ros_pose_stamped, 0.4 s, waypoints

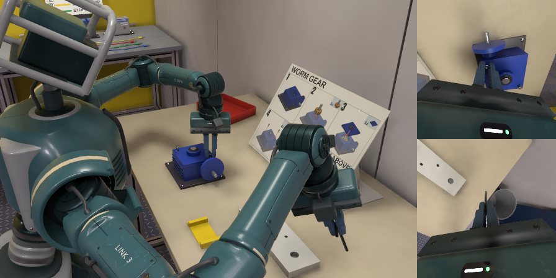R 453 -388 184, 44 0 -90, 74 -57 36, 4. L 422 124 78, -1 1 -100, -93 38 1, 9. Base. Camera 29 -831 666, 33 82 -47, 92 -38 -2
right_pose: {position: {x: 0.4531, y: -0.3877, z: 0.1842}, orientation: {x: 0.862, y: 0.454, z: 0.199, w: 0.103}}
right_gripper: {position: 0.0043}
left_pose: {position: {x: 0.4218, y: 0.1239, z: 0.0778}, orientation: {x: 0.558, y: -0.830, z: -0.007, w: 0.001}}
left_gripper: {position: 0.0087}
base: {forward: 0.0000, left: 0.0000, turn_left: 0.000}

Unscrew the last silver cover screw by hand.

right_pose: {position: {x: 0.4531, y: -0.3875, z: 0.1841}, orientation: {x: 0.862, y: 0.454, z: 0.199, w: 0.103}}
right_gripper: {position: 0.0005}
left_pose: {position: {x: 0.4225, y: 0.1232, z: 0.0778}, orientation: {x: 0.883, y: -0.469, z: -0.006, w: -0.004}}
left_gripper: {position: 0.0000}
